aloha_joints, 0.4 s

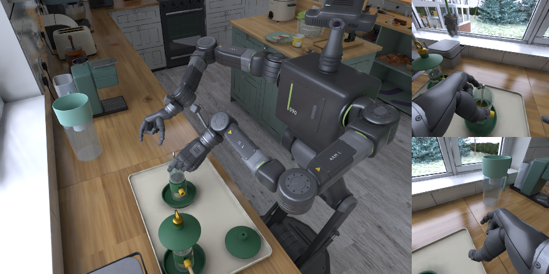R joints 96 67 -108 114 -143 58 -51, 536 -317 149, 44 38 -81, 65 -76 0, 47, tips 15 4 124, 15 89 125, 6 44 74, -10 41 66, -21 39 60. L joints 76 8 -81 98 28 -86 128, 514 -114 177, 29 -53 -79, -87 -48 0, 34, tips 14 -14 124, 15 -81 125, 7 -45 63, -10 -43 56, -22 -42 51. Torso joints 390. Base. Camera 757 575 860, -36 -69 -62, -87 49 -3
[1.329, 0.145, -1.413, 1.718, 0.490, -1.508, 2.228, 0.36, 0.014, -0.014, 0.124, 0.015, -0.081, 0.125, 0.007, -0.045, 0.063, -0.010, -0.043, 0.056, -0.022, -0.042, 0.051, 1.669, 1.173, -1.882, 1.989, -2.498, 1.019, -0.891, 0.49, 0.015, 0.004, 0.124, 0.015, 0.089, 0.125, 0.006, 0.044, 0.074, -0.010, 0.041, 0.066, -0.021, 0.039, 0.060, 0.390, 0.000, 0.000, 0.000]

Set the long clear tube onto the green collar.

[1.321, 0.146, -1.418, 1.717, 0.481, -1.504, 2.232, 0.20, 0.015, -0.032, 0.122, 0.016, -0.063, 0.122, 0.007, -0.044, 0.063, -0.010, -0.044, 0.056, -0.022, -0.042, 0.051, 1.669, 1.173, -1.882, 1.989, -2.499, 1.019, -0.891, 0.50, 0.015, 0.004, 0.124, 0.015, 0.089, 0.125, 0.006, 0.044, 0.074, -0.010, 0.041, 0.066, -0.021, 0.039, 0.060, 0.390, 0.000, 0.000, 0.000]
